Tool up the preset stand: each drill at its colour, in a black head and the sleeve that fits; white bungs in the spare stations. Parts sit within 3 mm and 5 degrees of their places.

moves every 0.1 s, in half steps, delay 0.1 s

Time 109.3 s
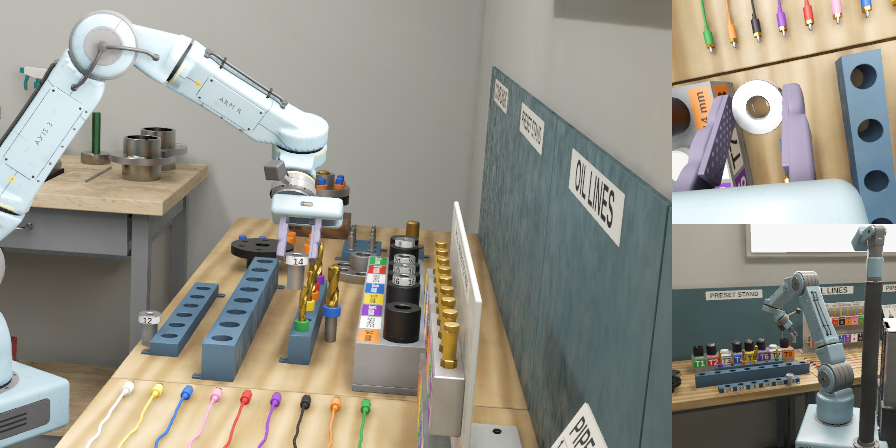C511 R499591650495577436400500508035e426522672

R609492494
R606494494
R595498494
R587504493
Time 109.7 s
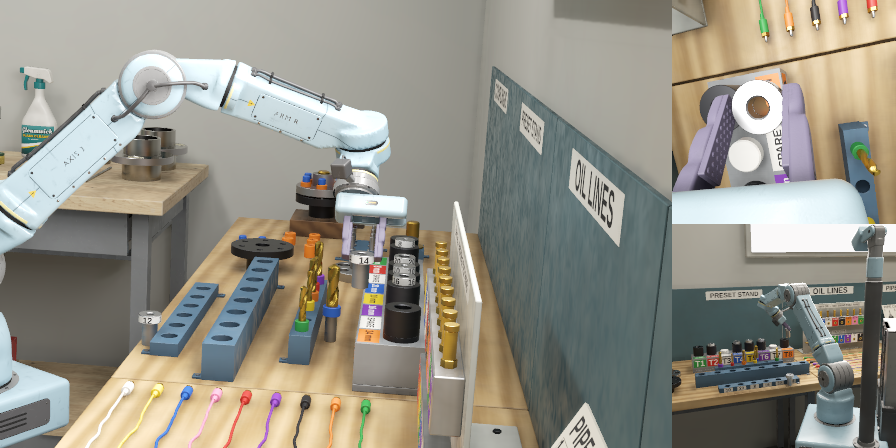C511 R521590649495577436400500507035e443537674

R572510496
R547520498
R524520500
R510508499
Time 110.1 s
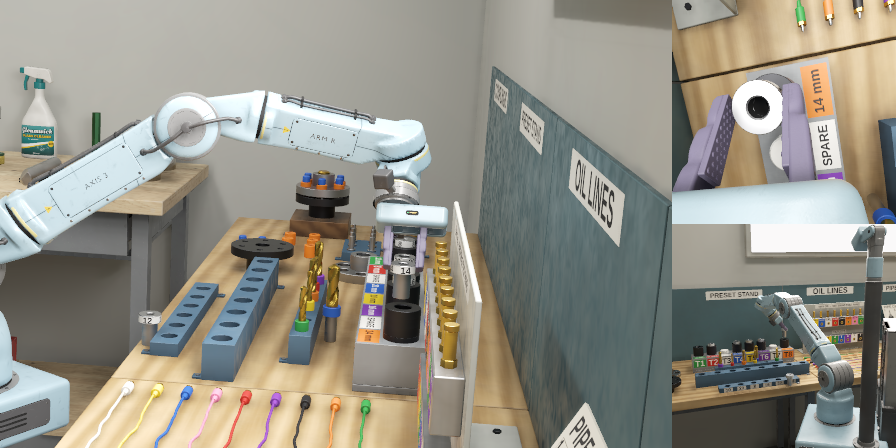C511 R532593648496577436400500507035e453550675

hold
hold
hold
R499506501
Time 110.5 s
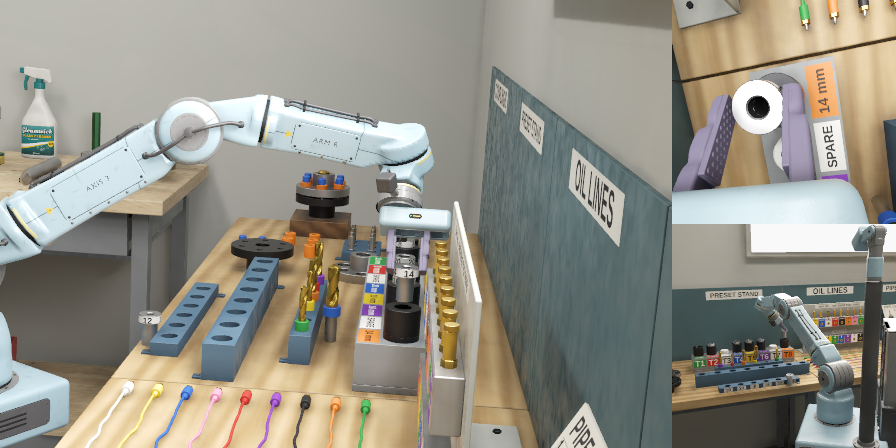C511 R533594648496577436400500507035e454550675

R499512501
R499516501
R500522500
R500536500
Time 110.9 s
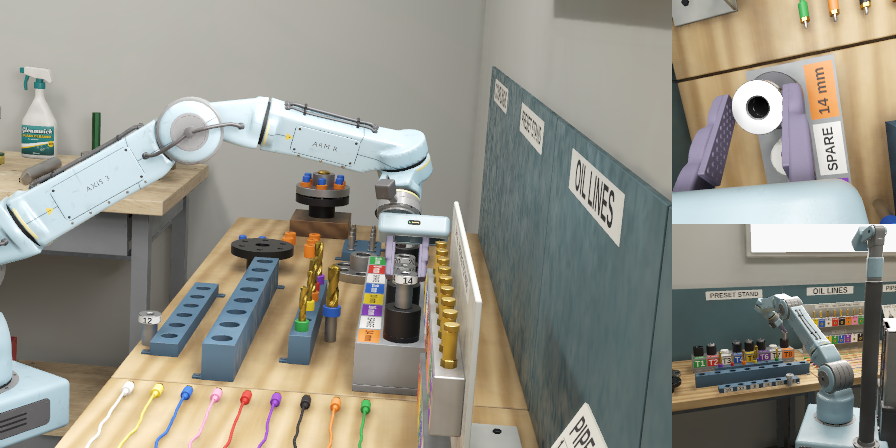C511 R533597648496577436400500507035e454550675

R501548501
R501540501
R500522500
R500508500
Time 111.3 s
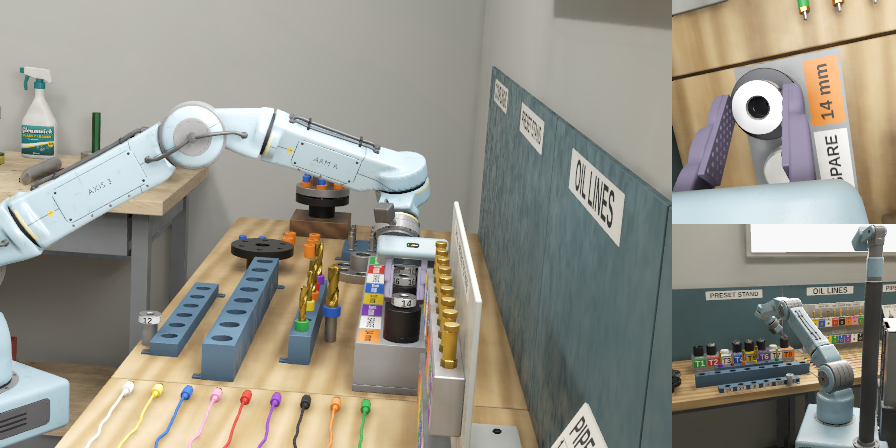C511 R533605648496577436400500507035e455552675

hold
hold
R500502500500500500510
hold
hold
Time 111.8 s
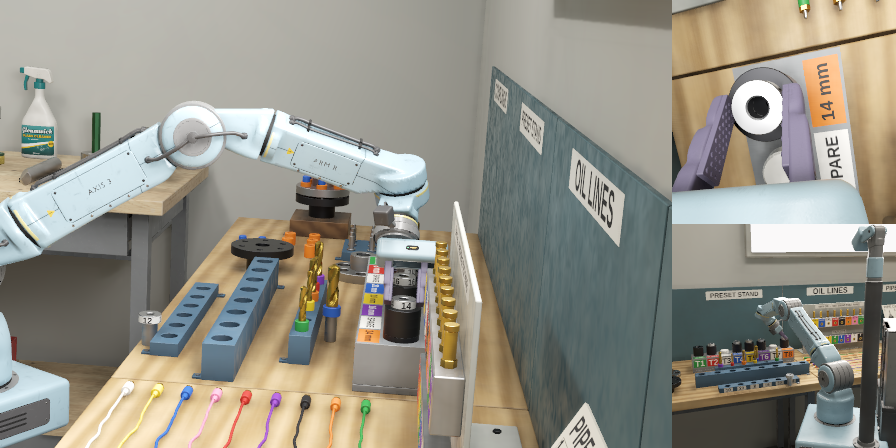C511 R533606648496577436400501507044e455552675

hold
R500498500
R497494500
R494484500
R493472501
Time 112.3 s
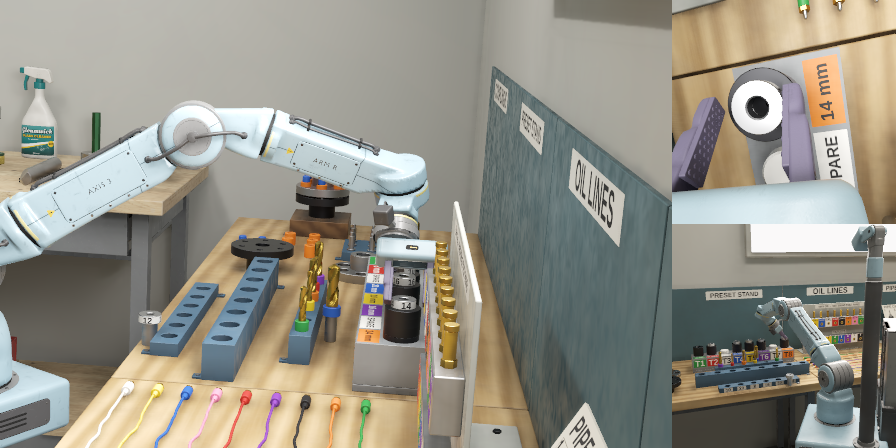C511 R532605648496577436400501507045e454551675

R477470508500498500500
R448476518497498500500e455442501
R421488527496498501503
R408502530496496501500
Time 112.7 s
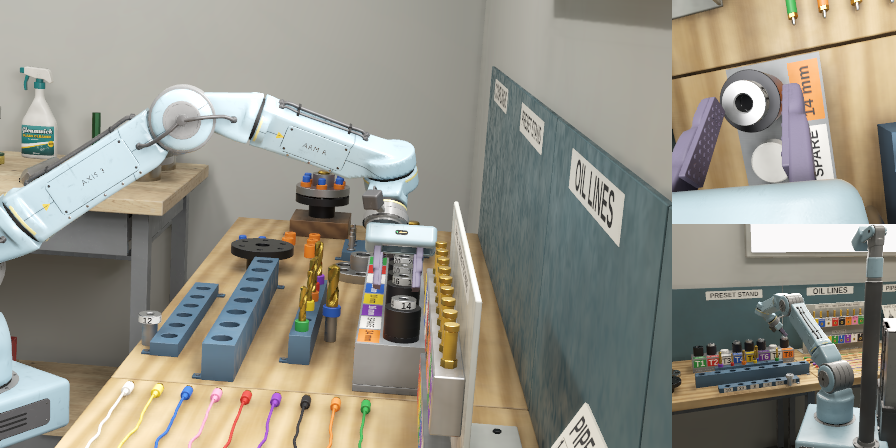C511 R524599651497576435400501506045e445540676

R402512533494496500500
R402518533494496500500
R402524533
R402526533496498501500
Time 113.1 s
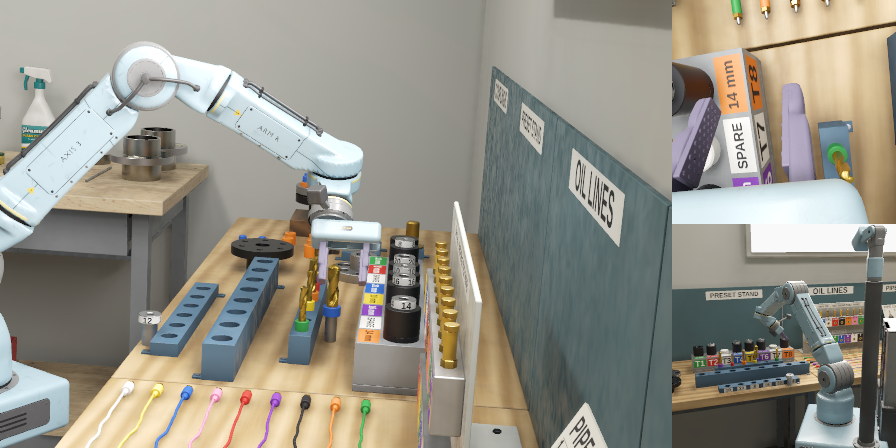C511 R503603658499573432400501503048e431527678

R404528534494496500500
R405528533496496501500
R405528530496498501500e460476504
R404528532496498501500
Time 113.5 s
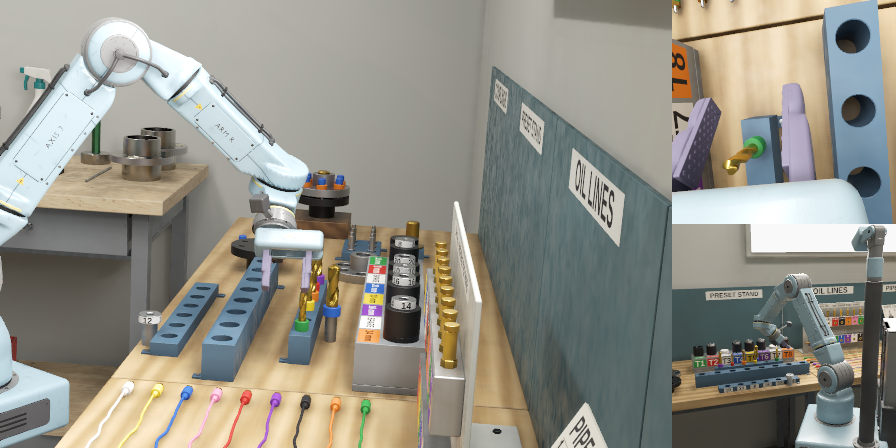C511 R482609665500571430400501500048e420521681

R404530532496496501500
R404530534494496500500
R405528533494498500500
R405526533496498501500
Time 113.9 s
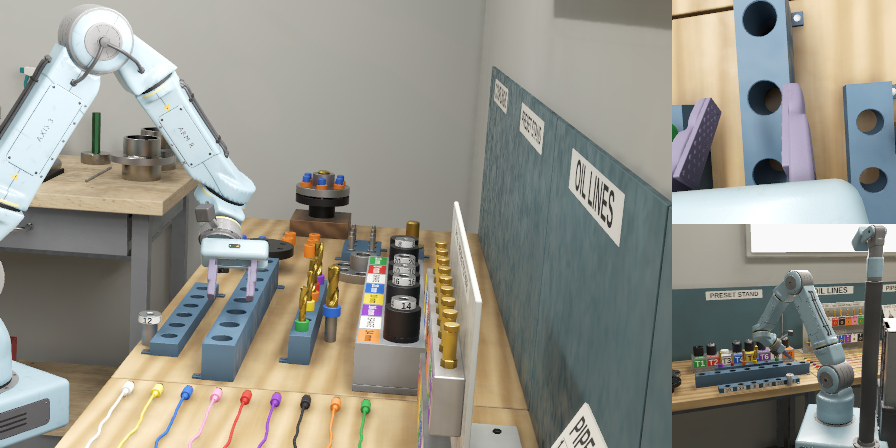C511 R461615673503568427400501497048e413518685

R404524532496498501500
R407524532496496501500
R420518528
R440512520497498500500
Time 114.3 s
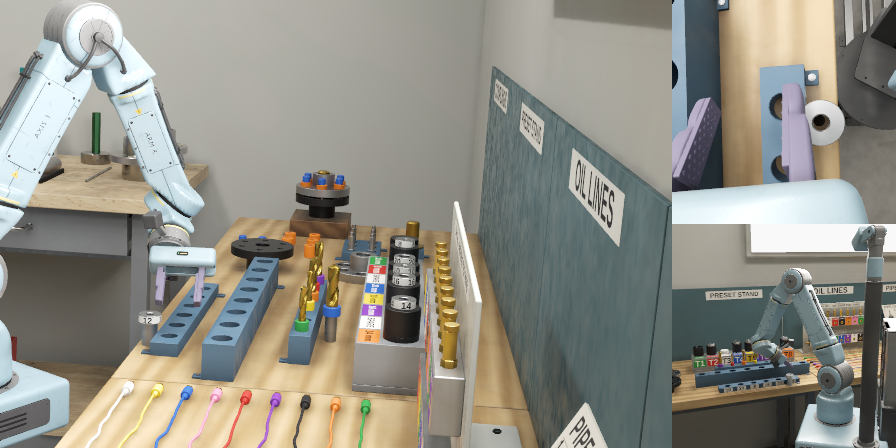C511 R440621680504566425400500495048e408517689

R464506511
R486502505
R499500501
hold
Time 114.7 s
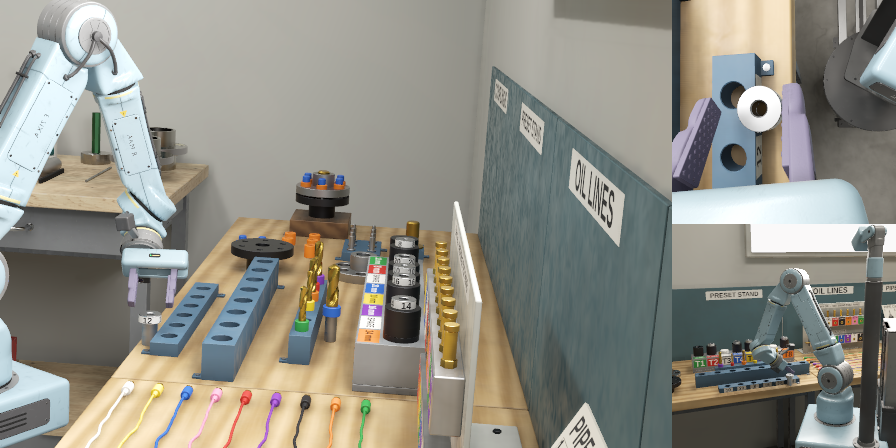C511 R433622682505565424400501494048e407516691

hold
R503506500500500500496
R506514500
R506520500
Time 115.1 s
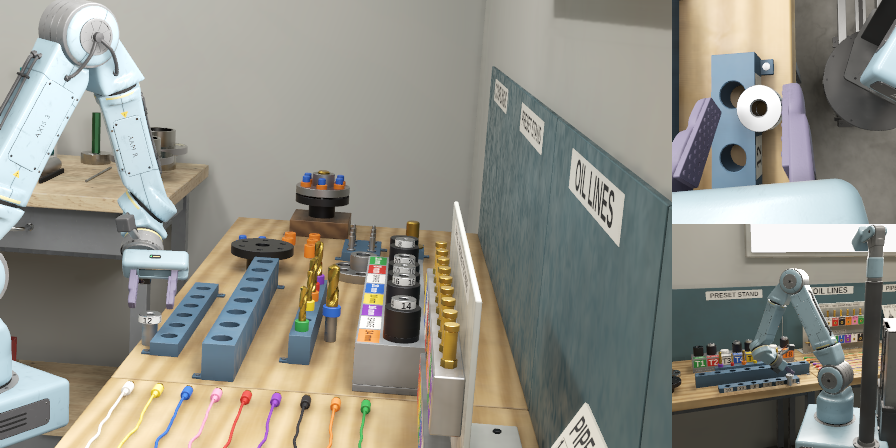C511 R434623682505565424400500494044e408517692

R503522500
R504516502
R506510500
hold
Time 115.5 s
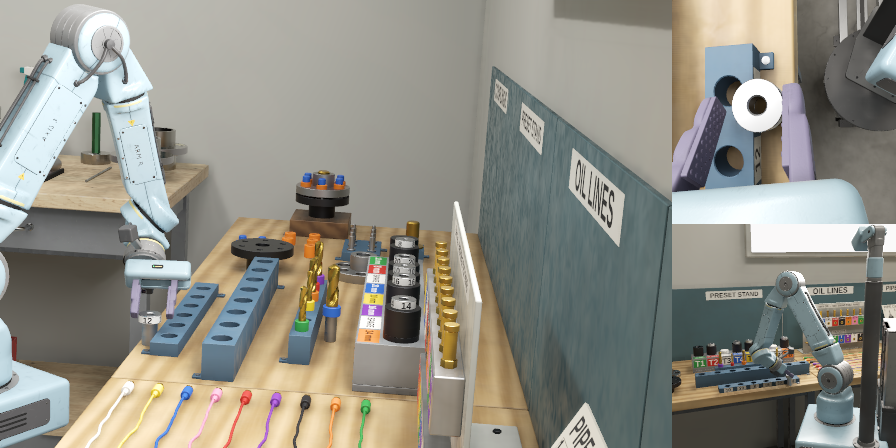C511 R435627682505565424400500494044e412520694

hold
R501500501500500500460
R501500501500500500460
R500500500500500500460
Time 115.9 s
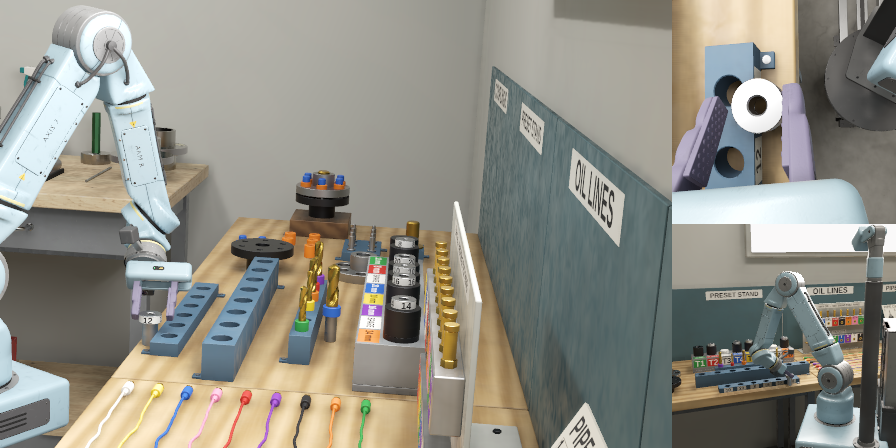C511 R435627682505565424400500494035e412520694

R500500500500500500465
R500498500
R500482500
R501460501
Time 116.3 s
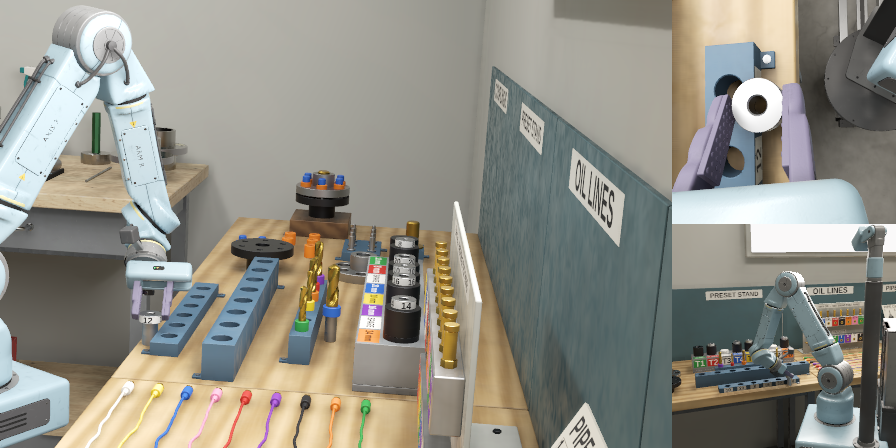C511 R435625682504565424400500494035e411519693

R507430505500498500500
R517408512500492500500
R534410525500484500500
R555422539500478500500
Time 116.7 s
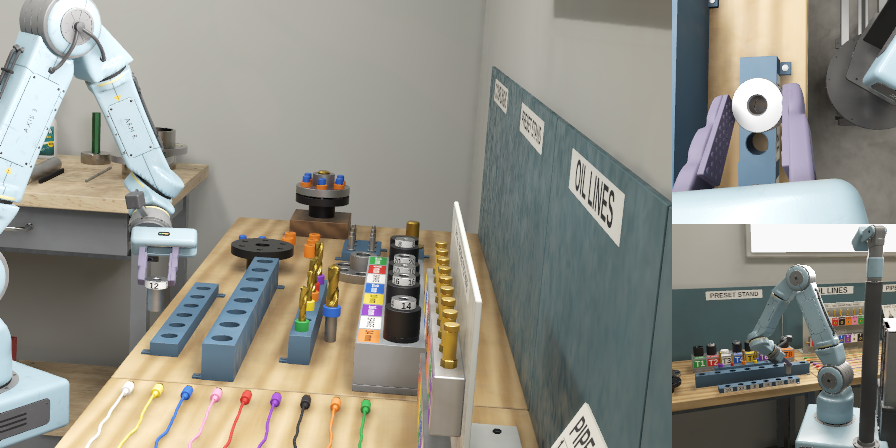C511 R439608685509565425401500488035e398512685

R572440551499470501500
R580454557499466499500
R584468561499464499500e522510512
R585476563500462500500
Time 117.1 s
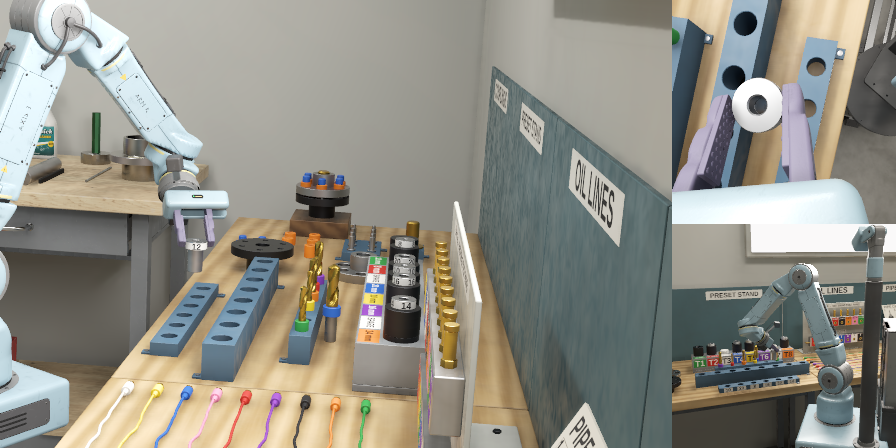C511 R456597697527565429407500464035e399513686

R588482563500462500500
R587484564499462499500
R587488564500462500500
R587490567501462499500
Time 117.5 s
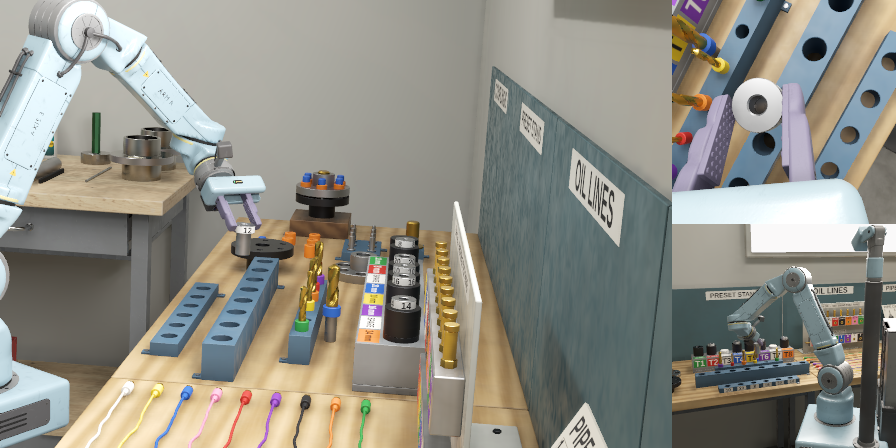C511 R475593711545565439420499440035e405516691

R587492567501462499500
R585494566501462499500
R585494566500462500500
R584494567500462500500e545526513
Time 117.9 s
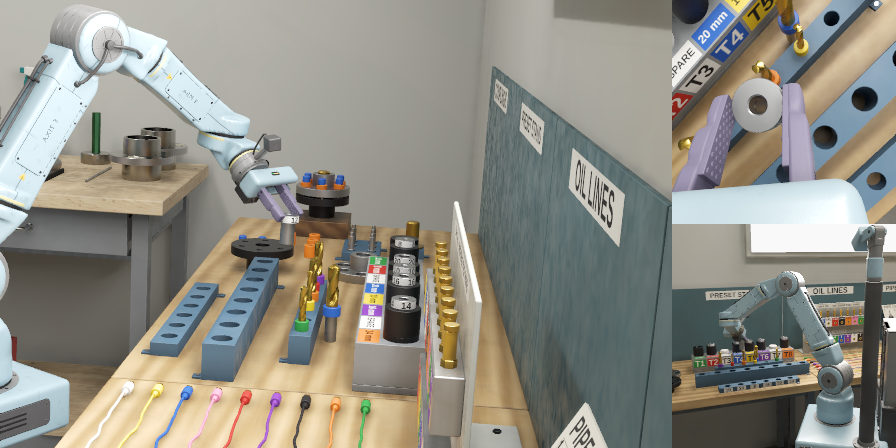C511 R494591725561565454440500420035e413521695

R584496567501462499500
R587496567501462499500
R585498568501462499500
R585498568501462499500
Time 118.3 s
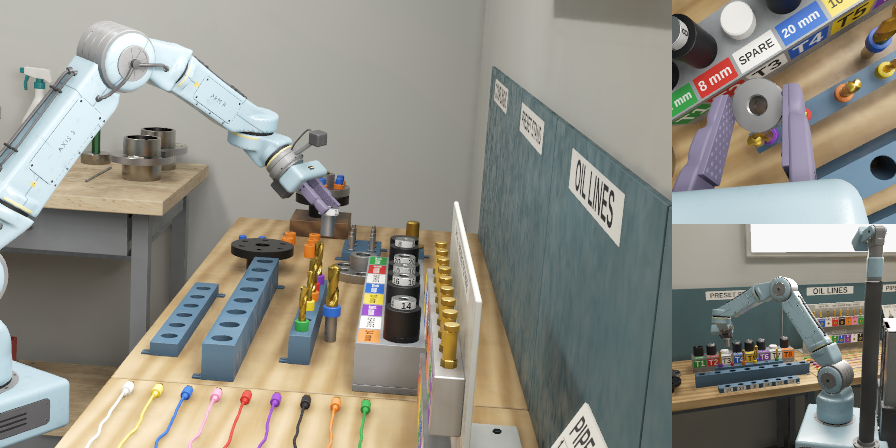C511 R512589740572564473464500407035e423528698

R582500566500462500500
R584500567500460500500
R584502570503460500500
R582504568503462500500e566568507
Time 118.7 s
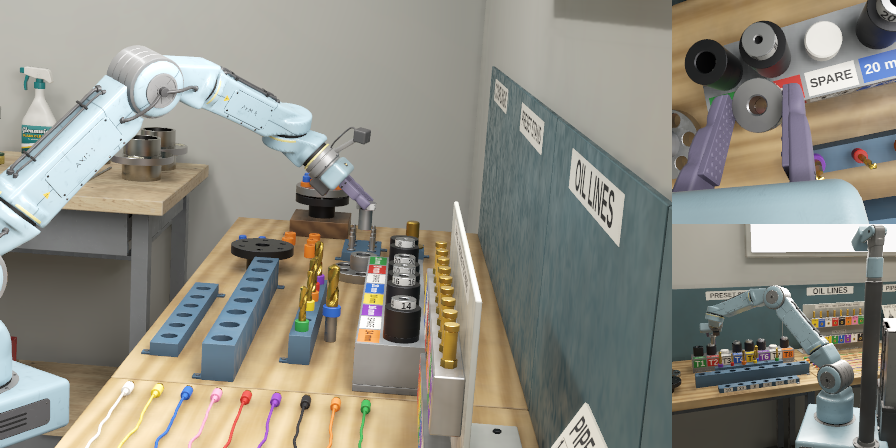C511 R531589754576564494492500400035e435538701

R581508567501464499500e567578511
R577512562501466499500
R552518545501474499500
R530522524501484499500
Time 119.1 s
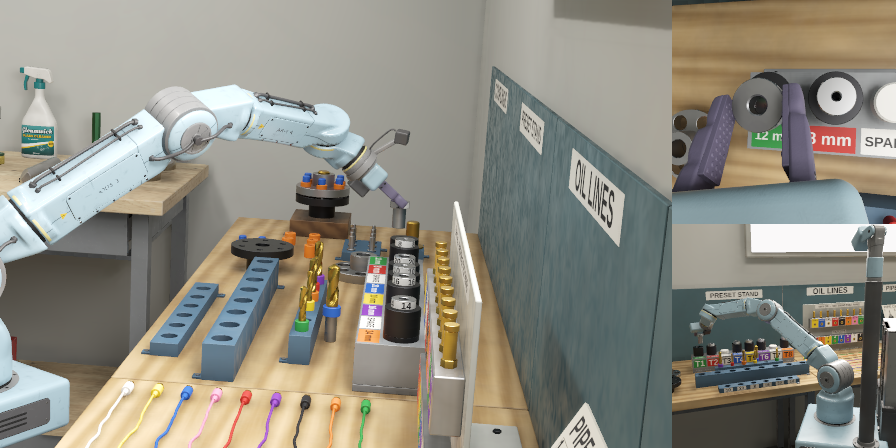C511 R546591766576564512516500401035e447554704

R512514510
R504508504501498501500
hold
hold
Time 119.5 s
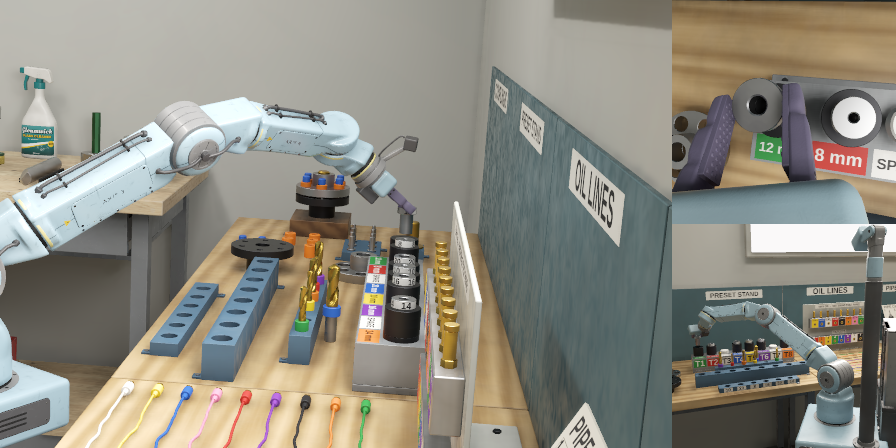C511 R547593768575564515519500402035e449557705

R499506499
R497512500
R500516500
R500520500
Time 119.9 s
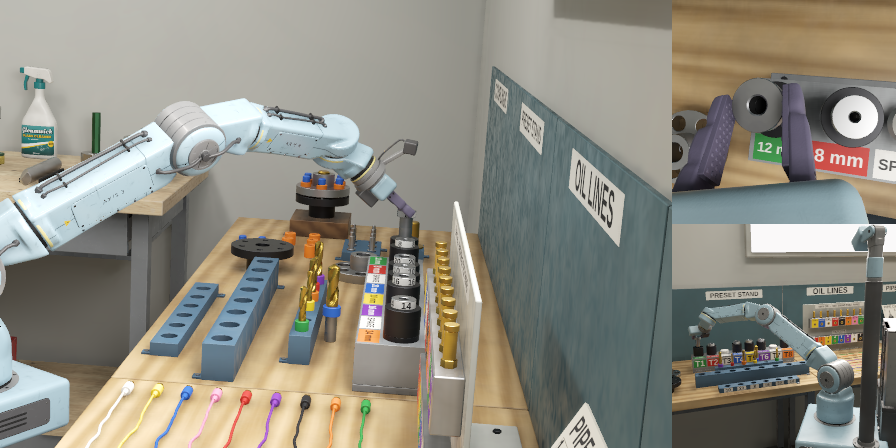C511 R547596768575564515519500402035e449558705

R500538500
R499552499
R500542500
R500520500
